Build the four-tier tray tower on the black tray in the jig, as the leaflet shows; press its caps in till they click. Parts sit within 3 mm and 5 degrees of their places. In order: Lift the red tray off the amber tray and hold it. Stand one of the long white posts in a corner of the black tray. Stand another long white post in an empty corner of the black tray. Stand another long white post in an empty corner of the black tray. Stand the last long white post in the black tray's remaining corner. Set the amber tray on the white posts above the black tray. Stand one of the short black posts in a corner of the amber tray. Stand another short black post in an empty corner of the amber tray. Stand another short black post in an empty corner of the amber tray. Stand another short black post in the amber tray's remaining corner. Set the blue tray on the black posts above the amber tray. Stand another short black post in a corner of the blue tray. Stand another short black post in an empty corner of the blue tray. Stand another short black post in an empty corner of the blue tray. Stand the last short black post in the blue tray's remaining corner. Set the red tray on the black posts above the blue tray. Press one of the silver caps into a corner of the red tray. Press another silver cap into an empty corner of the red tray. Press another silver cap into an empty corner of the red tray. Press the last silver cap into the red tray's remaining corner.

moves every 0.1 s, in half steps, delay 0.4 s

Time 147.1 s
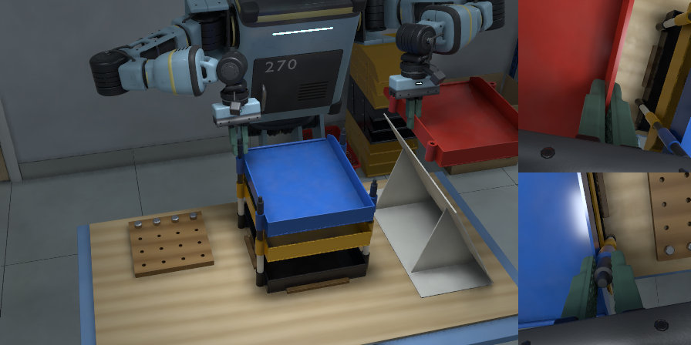C537 R490746588508597475404501473015e411703617 L597727592507597476403501476003e649680657

hold
R500502500502500502517
hold
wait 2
R498496502
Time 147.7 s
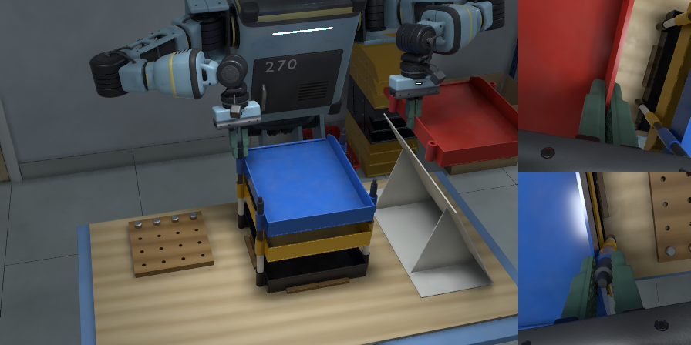C537 R490747588507596475404501473015e411704617 L597727592507597476403501476003e649680657

R498484500
R500466500
R500440500
R494422501
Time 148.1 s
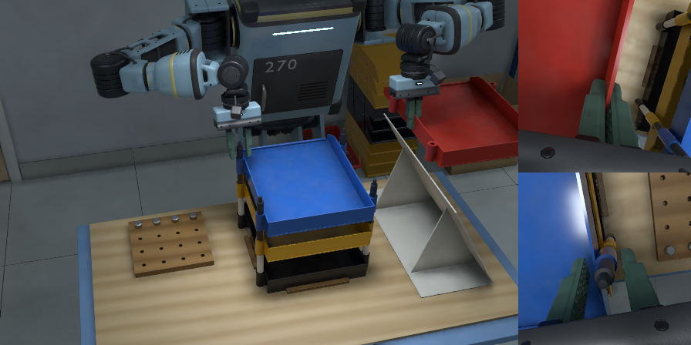C537 R490747588507597476404500473032e411704616 L597727592507597476403501477003e649680657

R482428502
R466450503
R446490503
R430524505e440512558
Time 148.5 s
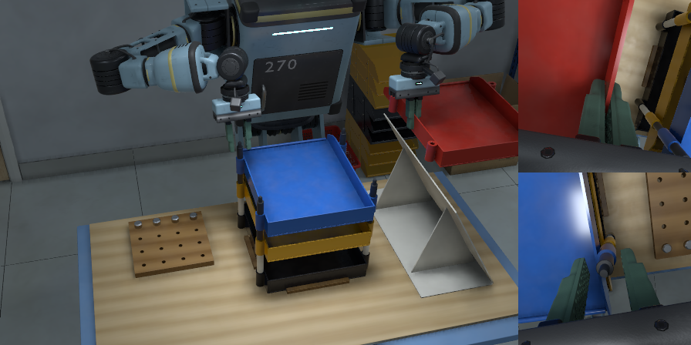C537 R490740588507597476404500473032e411701616 L597727592507597476403501476003e649680657

R420540508e433516573
R422540508
R444532506
R466524503500500500500
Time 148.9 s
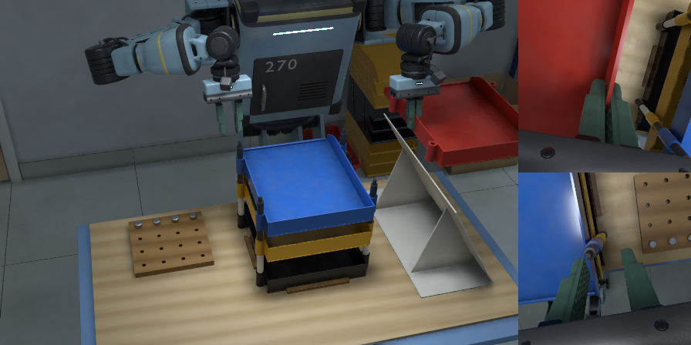C537 R483729589507597476404500473032e407697621 L597727592507597476403501477003e649680657

R484512502
R496504500
hold
hold
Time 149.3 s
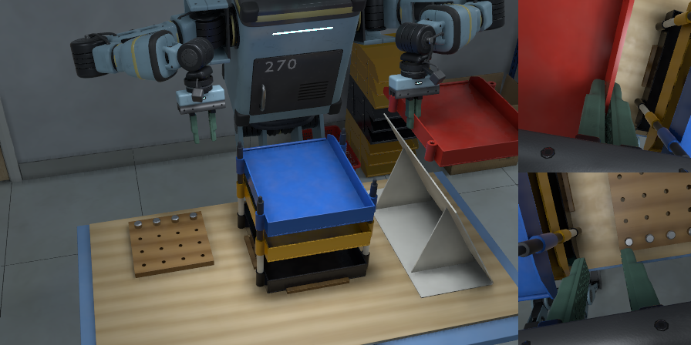C537 R467738590507597476404500473032e394701637 L597727592507597476403501477003e649680657

hold
B500496500
B500489500
B501482500
B501476500
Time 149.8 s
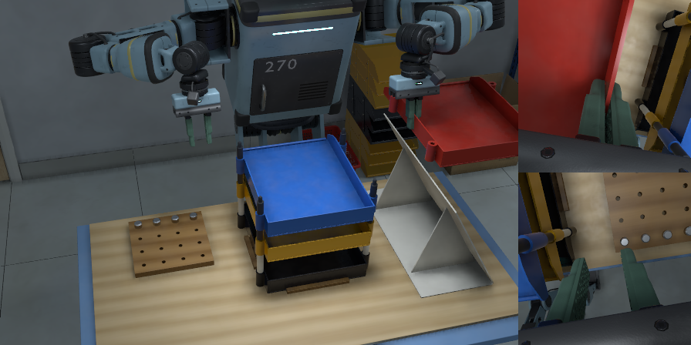C537 R466739590507597476404500473032e393701637 L597727592507597476403501476003e649680657

B501471500
B501468500
B501468500
B501468500
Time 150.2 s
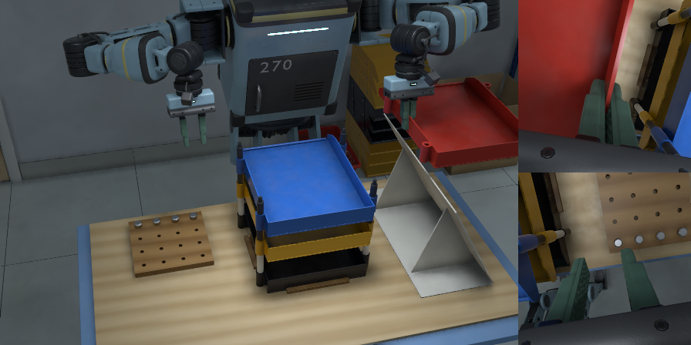C537 R461739589507597475404500473032e389701636 L592727590507597476403501477003e645680656

B501470500
B501474500
B501480499
B501487499
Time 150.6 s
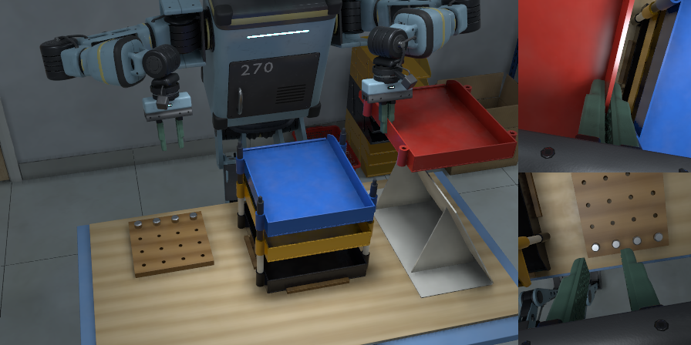C537 R447739585507597476404500473032e376701633 L578727587507597476403501477003e632680653

B500494500
hold
hold
hold
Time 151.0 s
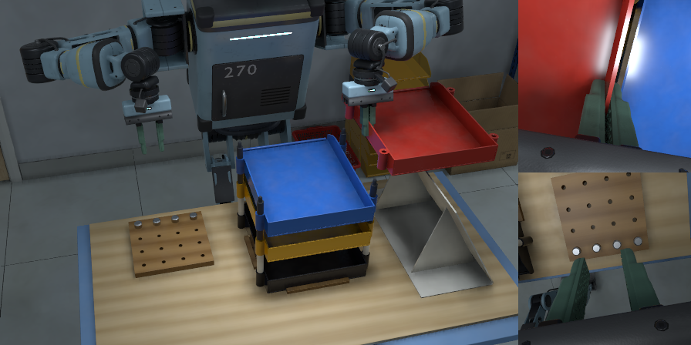C537 R435739582507597476404500473032e364701630 L567727583507597476403501477003e620680649

hold
hold
hold
hold
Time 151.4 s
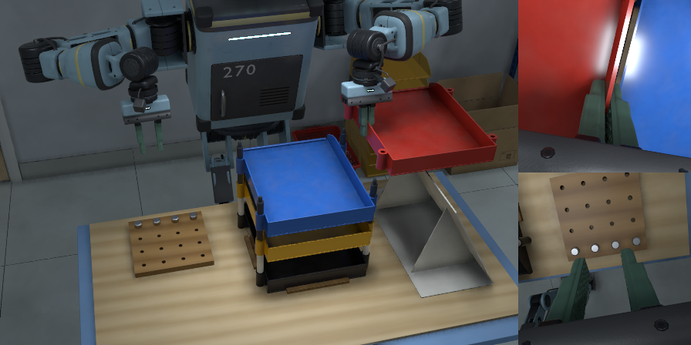C537 R436739583507597476404500473032e364701629 L567727584507597476403501477003e620680649

L480496496
L455494490
L426496481
L403500476
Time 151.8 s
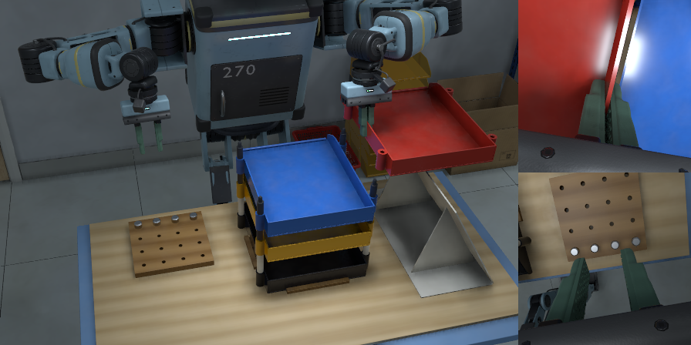C537 R436739582507597476404500473032e364701629 L567727584507597476403501477003e620680649

L391502473e422484442
L391502473500502498500e416486446
L391502475e410492449
L391504475e405496453
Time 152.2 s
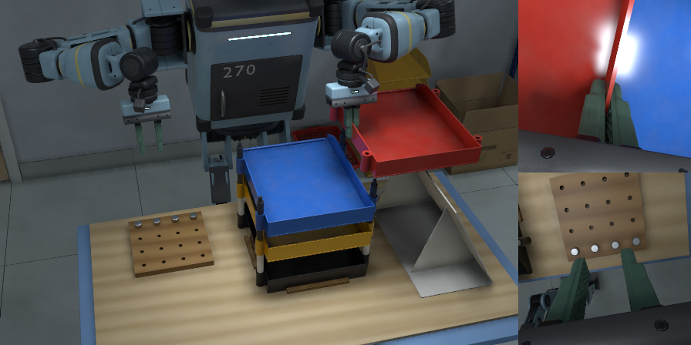C537 R436739582507597476404500473032e364701629 L552726580507597476403501476003e609678639

L391506475e399500458
L391504473e398502466
L393508475e395506472
L401510476e399510480
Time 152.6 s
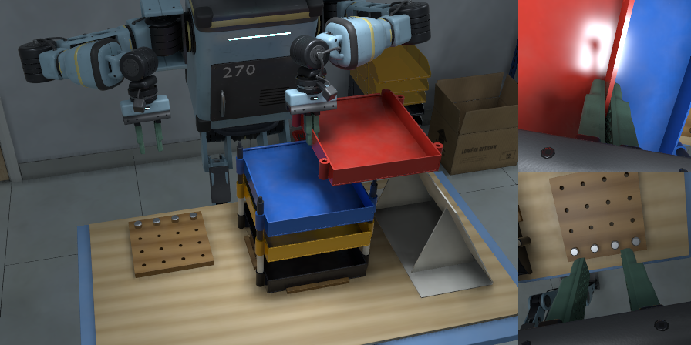C537 R436739582507597476404500473032e364701629 L531727575507597476403501477003e595677630

L428510481e425510489
L457514490e451512493
L483506496e478504498
Le494500501
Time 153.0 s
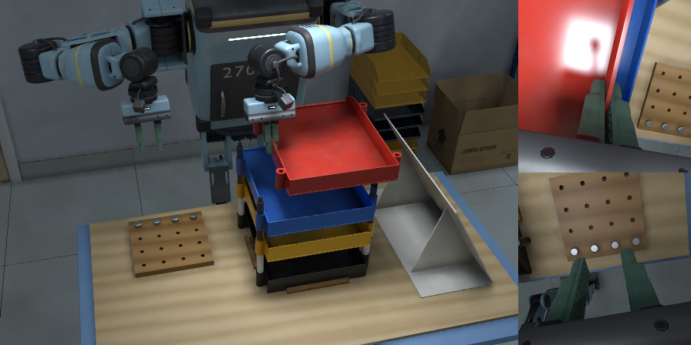C537 R436739582507597475404500473032e364701629 L505729568507597475403501477003e567678621

L502498500
hold
L500498500
L502504500
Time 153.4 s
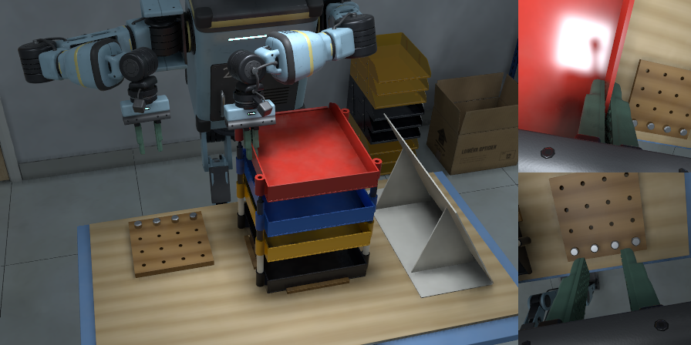C537 R436739582507597476404500473032e364701629 L499732566507596475403501477003e561680620

L502512500
L502516500
L500516500
L500516500502500496500
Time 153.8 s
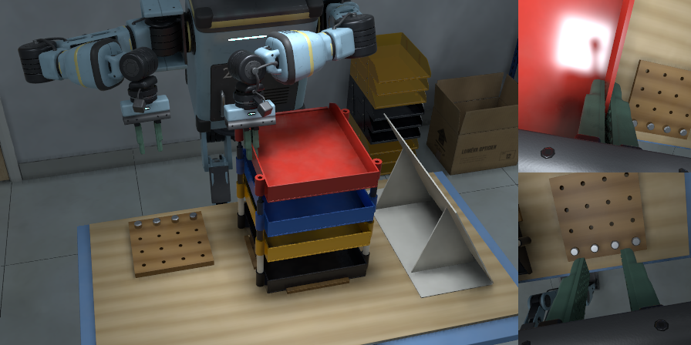C537 R436739582507597476404500473032e364701629 L499732566507596475403501477003e561680620

L500514502
hold
hold
hold
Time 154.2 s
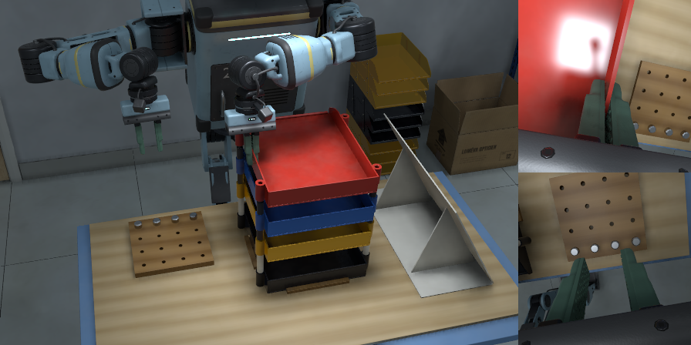C537 R436739582507597476404500473032e364701629 L499736566508597475403502477003e561682620

hold
L502500500500500500527
hold
hold
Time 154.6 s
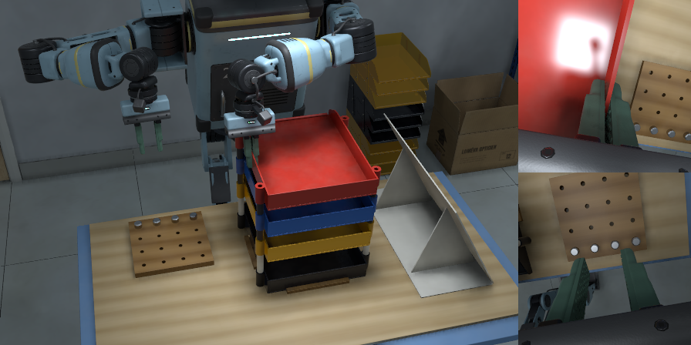C537 R436739582507597476404500473032e364701629 L499737566508597475403502477003e560683620

hold
L498498500
L498482500
L500460500
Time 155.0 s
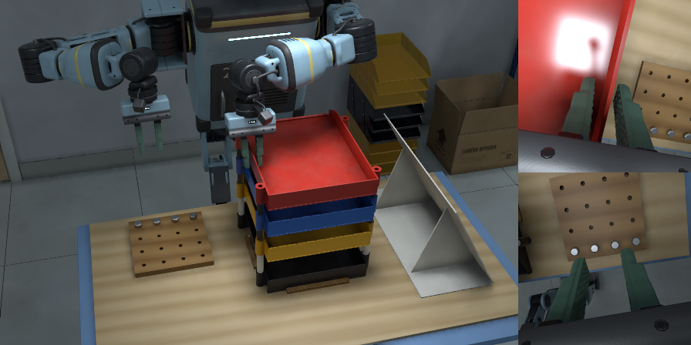C537 R436739582507597476404500473032e364701629 L499737566508597475403502477027e561683620

L504432500e497462512
L510410501e498450516
L528402503
L551412505
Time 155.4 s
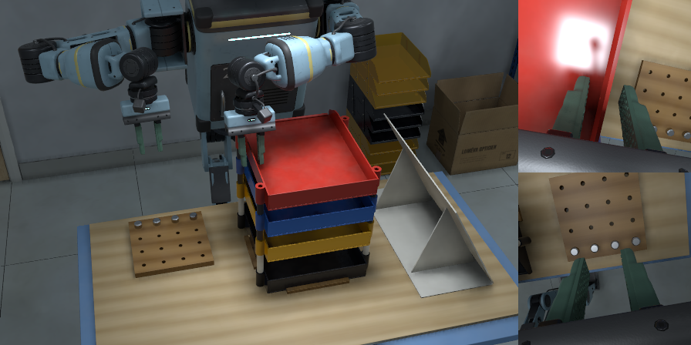C537 R436739582507597476404500473032e364701629 L499733566508597475403502477030e560681620

L573430507
L590450511
L600470514e585480526
L604484514500498498500
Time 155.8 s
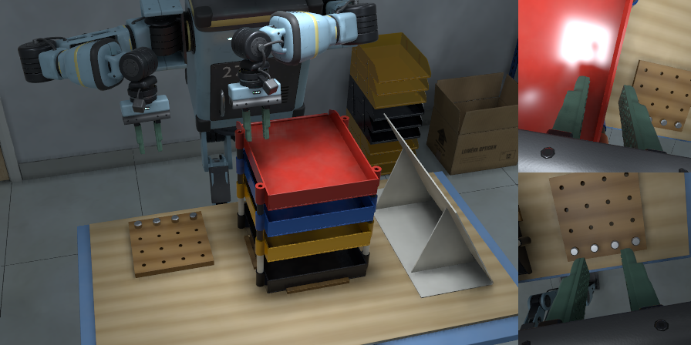C537 R436739583507597476404500473032e364701629 L503715567508597475403502477030e561673623

L606494513
L606500513
L606502513
L600502514e570508535
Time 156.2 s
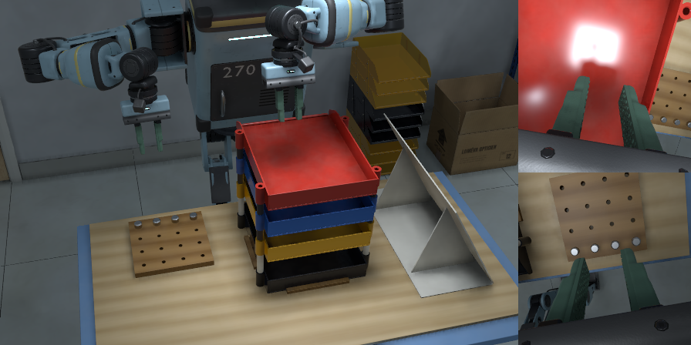C537 R436739582507597476404500473032e364701629 L526705570508597475403502476030e582667629

L575504511e554504533
L547506507
L520504502
L506502499
